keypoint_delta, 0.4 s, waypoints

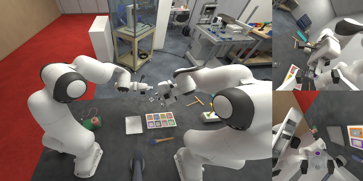R 178 666 508, -88 47 -10, 47 81 -35, 39. L 118 619 556, 100 0 -5, -3 -83 -56, 56. Camera 1730, 0 76 65, 100 0 0

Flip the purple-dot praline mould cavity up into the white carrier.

R443547440585614458562540491 L482501502502488530498512468
